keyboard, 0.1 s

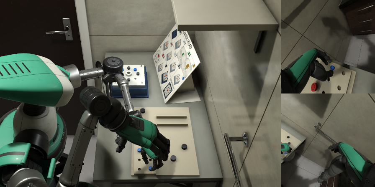R 8 669 491, 0 100 0, 100 0 1, 96, tips 15 -12 123, 21 106 124, 4 106 125, -13 107 122, -28 104 102. L 49 1100 728, 1 100 -1, -77 2 64, 24, tips 15 -28 124, 24 -66 125, 6 -66 125, -10 -40 66, -21 -39 60. Base. Camera 1154, 1 69 72, 100 -1 0

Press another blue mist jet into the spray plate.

L> f5 w1
